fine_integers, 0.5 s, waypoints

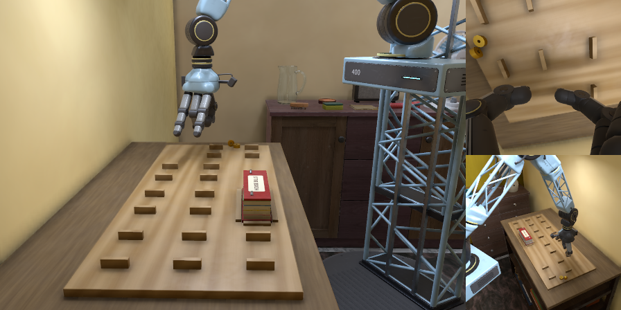R 605 -214 109, 0 1 -100, 67 74 0, 33, tips 0 -30 158, 30 125 157, 0 27 160, -30 122 159. Base. Camera 1015 879 367, -40 -87 -28, -91 42 0
60536,-21436,10877,-11339,-29236,-62,3318,0,-2961,15779,3034,12469,15699,0,2687,16009,-3034,12226,15922,0,0,0

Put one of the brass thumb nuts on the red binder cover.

57167,-22840,10935,-21658,-22648,-35,3293,0,-2947,15790,3034,12480,15730,0,2658,15998,-3034,12546,15607,3,0,-2
